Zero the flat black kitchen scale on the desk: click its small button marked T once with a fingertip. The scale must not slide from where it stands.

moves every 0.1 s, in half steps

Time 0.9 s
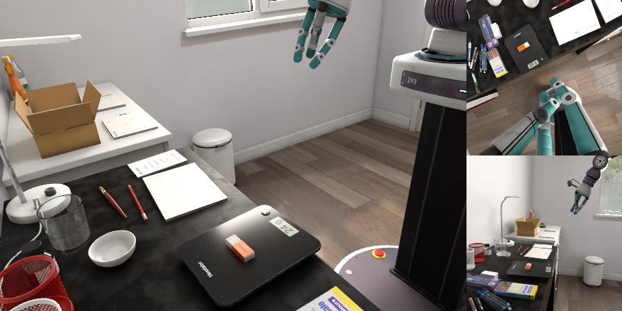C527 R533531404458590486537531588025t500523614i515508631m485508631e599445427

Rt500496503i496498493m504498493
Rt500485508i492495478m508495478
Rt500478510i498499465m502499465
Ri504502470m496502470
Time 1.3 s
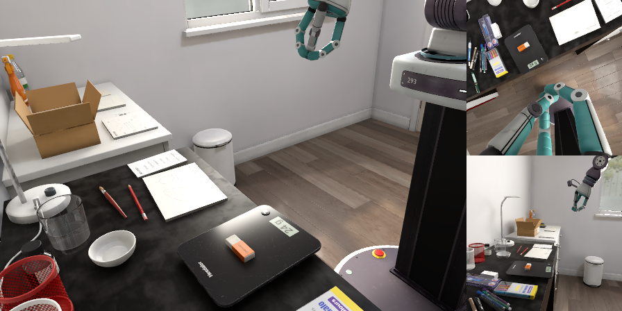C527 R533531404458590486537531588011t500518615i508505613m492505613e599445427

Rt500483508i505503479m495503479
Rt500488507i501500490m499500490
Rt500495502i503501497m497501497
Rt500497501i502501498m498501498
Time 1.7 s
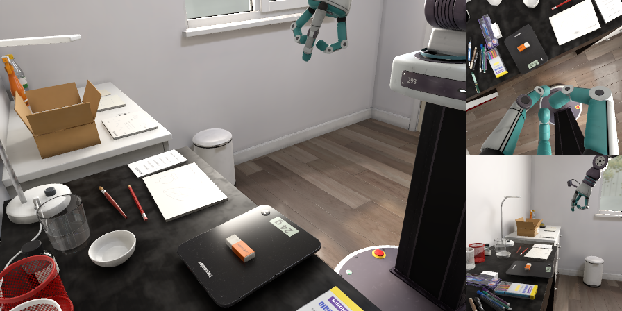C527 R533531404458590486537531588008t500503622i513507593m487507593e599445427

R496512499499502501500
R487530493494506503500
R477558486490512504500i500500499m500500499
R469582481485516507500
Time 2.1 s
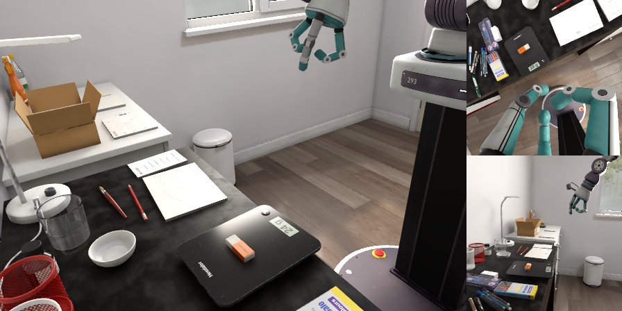C527 R530536402456588485540535585009t500500623i514508591m486508591e593446425

R466598478483518509500
R466602478483518509500
R469604478483516509500
R470604479483516509500
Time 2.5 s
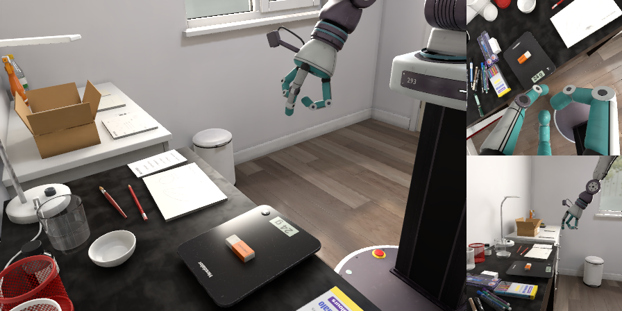C527 R523556397449584481547546575008t500500623i514508591m486508591e574456417

R473606482482516507500
R474606483482518507500
R477606483482516507500
R479606485482516507500
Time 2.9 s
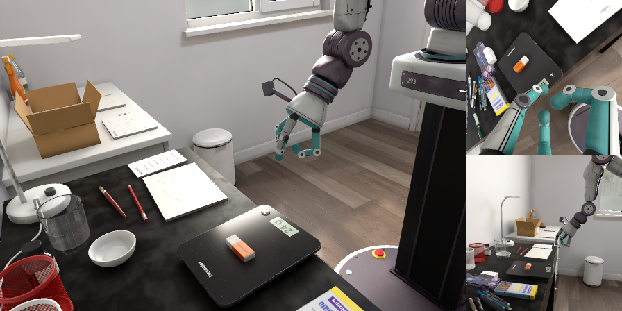C527 R518577393443579477553556563008t500500623i514508591m486508591e557476409

R481598488482516507500
R486584492483514506500
R491564494486512506500
R494546497489508503500
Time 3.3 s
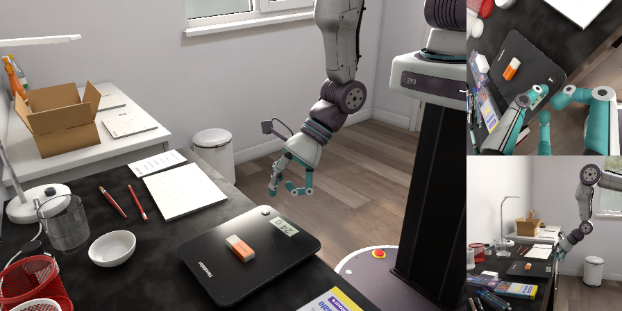C527 R514594391438574475557565551008t500500623i514508591m486508591e548495405

R496528499493506502500
R497514500496502501500
R501506501
R501502501
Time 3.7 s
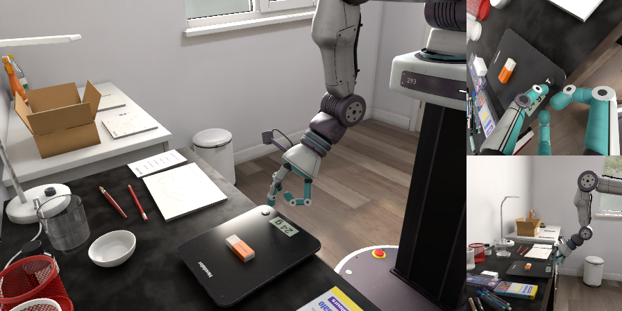C527 R514598390437573474557567548008t500500623i514508591m486508591e547500405

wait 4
R500498503
hold
R501498504
hold
hold
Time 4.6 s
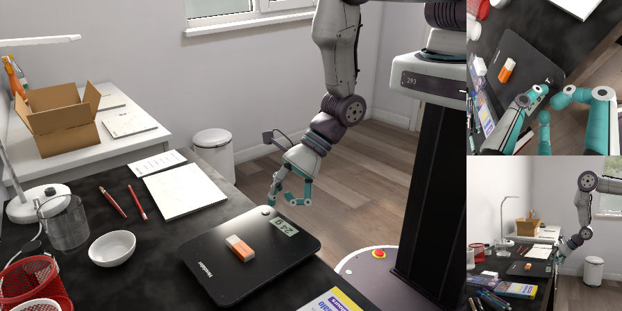C527 R514598390437573474557567548008t500500623i514508591m486508591e547500405

hold
R497500503
R493502502500502500500
R492506500
R492506500
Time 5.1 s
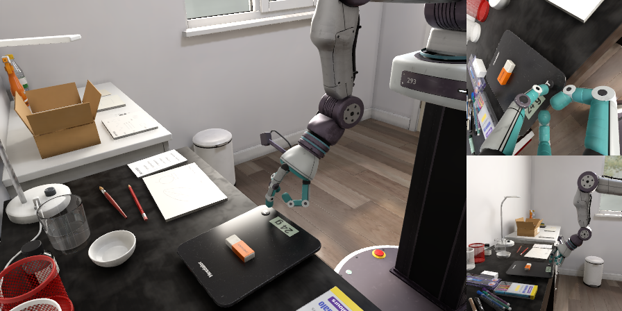C527 R513599390437573474558567547008t500500623i514508591m486508591e547501405

R492506500
R492506500
R494508500
R496510501
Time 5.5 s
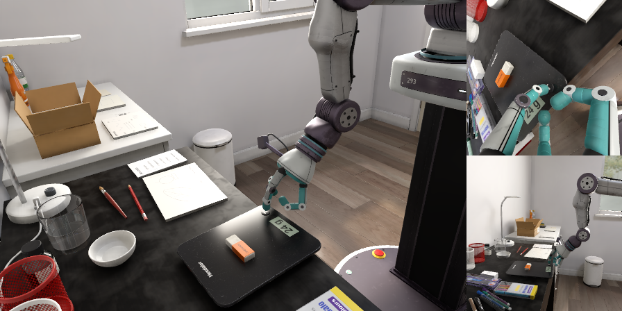C527 R511601390437573474558567547008t500500623i514508591m486508591e547502405

R497510500
R499512501
R501512501
R500510503
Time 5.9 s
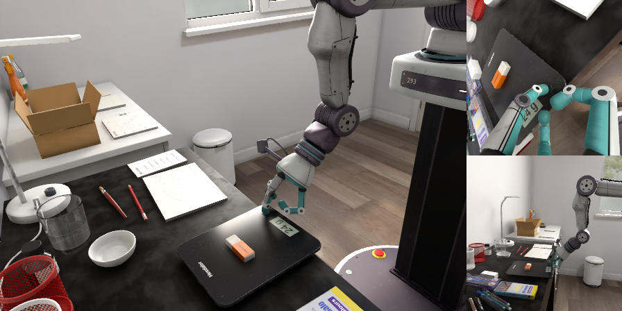C527 R511603390436573474557567547009t500500624i514508591m486508591e546505405

R500498503
R499498501
hold
Rt500501499
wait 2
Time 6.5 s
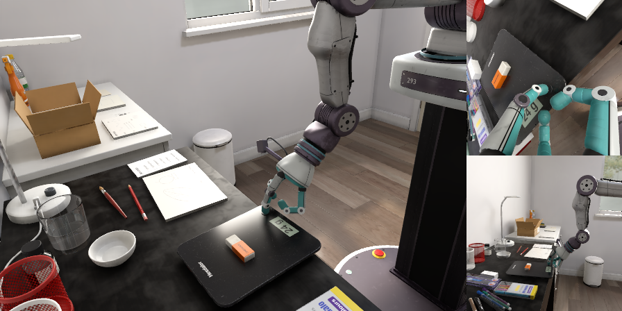C527 R511603390436573474558567547009t500499623i514508591m486508591e546504405

R501484501
R503462503t500502500
R509436506t500501500
R517418508
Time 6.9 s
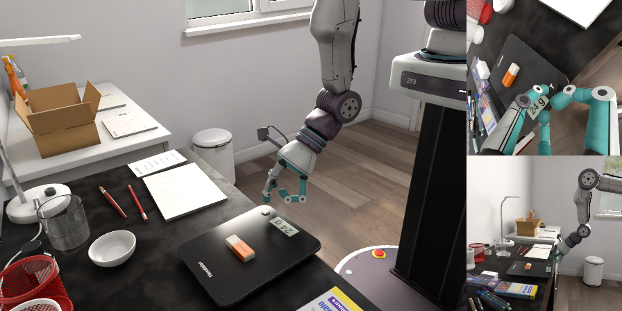C527 R512594390437573474558567547009t500501623i514508591m486508591e548498406

R534414514t500499500
R548418519
R555432523
R555448523
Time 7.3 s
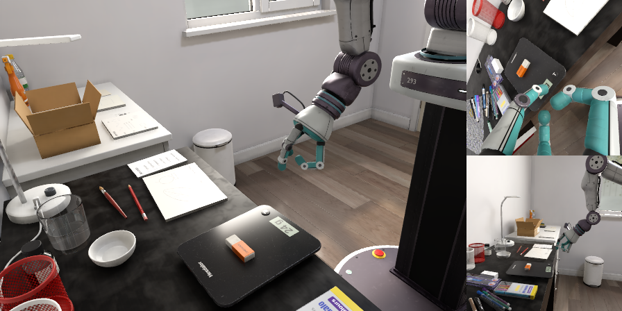C527 R521579394436573474557567547008t500500623i514508591m486508591e553482408

R537472516
hold
hold
hold
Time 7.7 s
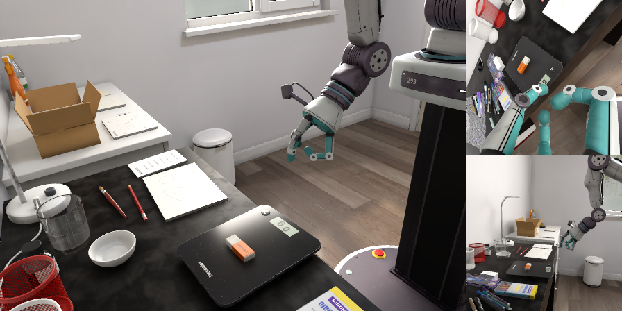C527 R524577395436573474558567547008t500500623i514508591m486508591e555479409

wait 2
Rt500490504i502501510m498501510
Rt500468507i514508526m486508526
Rt500452505i533519532m467519532
Rt500448498i540523521m460523521
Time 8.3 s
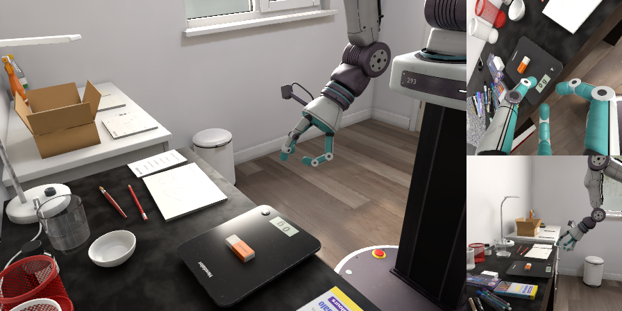C527 R524577395437573474558567547048t500471630i527516616m473516616e555479409

Rt500464495
Rt500478493i517510499m483510499
Rt500490496
hold
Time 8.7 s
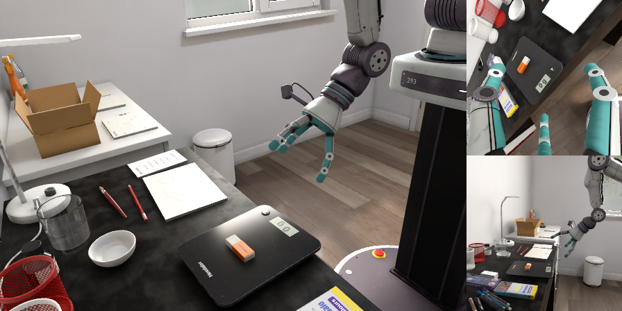C527 R524577395437573474558567547119t500433624i558534623m442534623e555479409

hold
hold
hold
hold
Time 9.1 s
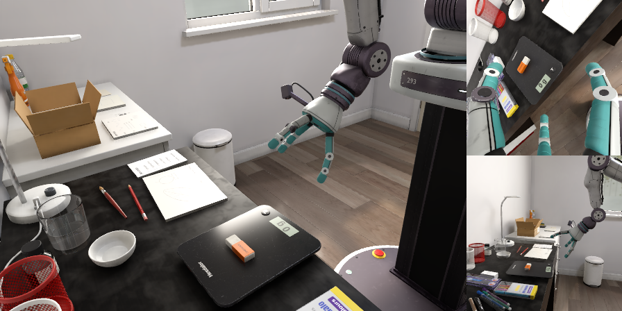C527 R524577395437573474558567547119t500431623i559534623m441534623e555479409

hold
hold
hold
hold
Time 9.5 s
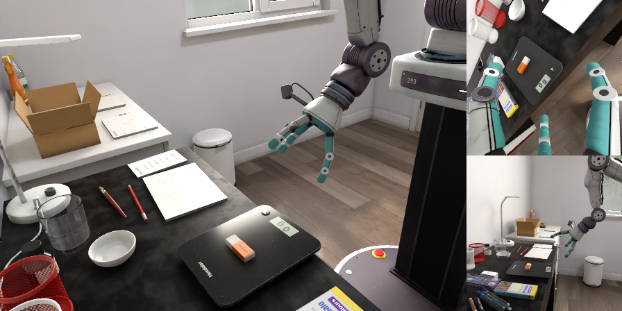C527 R524577395437573474558567547119t500431623i559534623m441534623e555479409

done
